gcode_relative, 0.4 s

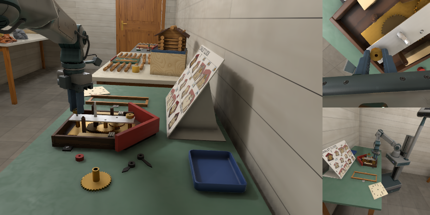R 489 91 900, 0 1 -100, 53 -85 -1, 24. Base. Camera 414 -680 1186, 41 84 -35, 91 -42 5

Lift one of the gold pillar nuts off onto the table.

G91 G1 X-0.3 Y0.0 Z5.2 A0.1 B0.0 C0.1 S0.0
